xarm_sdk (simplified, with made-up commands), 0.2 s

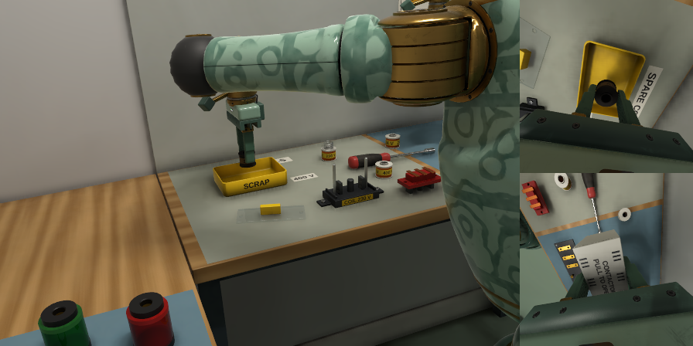R 545 -149 1020, -1 1 -100, 100 0 -1, 54. L 573 334 872, 0 1 -100, 100 0 0, 36. Base. Camera -384 592 1220, 89 -26 -37, -32 -95 -8
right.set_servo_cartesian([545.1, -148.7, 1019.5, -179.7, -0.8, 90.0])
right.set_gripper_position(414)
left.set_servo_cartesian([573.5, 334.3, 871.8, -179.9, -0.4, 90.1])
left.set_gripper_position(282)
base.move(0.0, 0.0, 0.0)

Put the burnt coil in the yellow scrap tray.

right.set_servo_cartesian([544.9, -148.9, 1019.8, -179.7, -0.8, 90.0])
right.set_gripper_position(336)
left.set_servo_cartesian([573.1, 334.0, 855.1, -180.1, -0.4, 90.1])
left.set_gripper_position(244)
base.move(0.1, 0.1, 0.0)
